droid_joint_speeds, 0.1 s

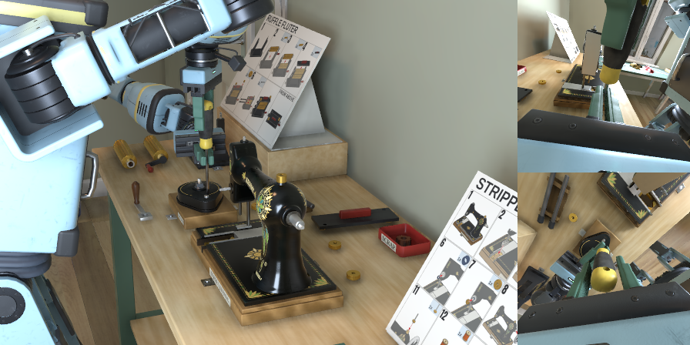R joints 123 4 -106 103 -70 72 127, 345 49 227, 0 0 -100, -57 -82 1, 43. L joints 54 50 -75 107 -26 40 -104, 349 48 143, -10 -99 -7, -99 10 0, 6. Torso joints 502. Base. Camera -46 -1455 696, 30 89 -35, 95 -32 0

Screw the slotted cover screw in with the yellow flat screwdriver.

[-0.15, 0.01, 0.11, -0.01, -0.13, 0.14, -2.05, 0.60, -0.03, -0.01, -0.01, -0.03, 0.01, 0.02, -0.02, 0.94, 0.007, 0.000, 0.000, 0.00]
